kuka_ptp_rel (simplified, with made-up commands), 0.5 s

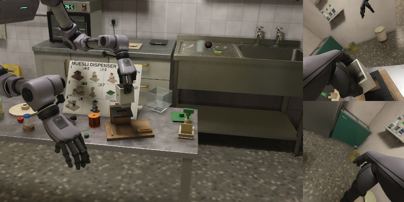R joints 17 -8 85 -8 -66 1, 583 -217 227, 0 0 -100, 100 0 0, 96, tips 15 -12 123, 26 105 124, 5 106 125, -16 106 122, -40 102 103. L joints -14 33 121 44 -67 -20, 395 323 244, 1 1 -100, -82 58 0, 64, tips 15 -9 124, 24 -88 125, 5 -88 125, -12 -43 56, -28 -40 51. Torso joints 657. Base. Camera 1203 -779 756, -47 79 -39, 85 52 3

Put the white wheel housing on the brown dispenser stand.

L: PTP_REL {A1 0.24, A2 -1.88, A3 -2.11, A4 5.15, A5 -2.48, A6 -12.22}
L: GRIP(49.3)
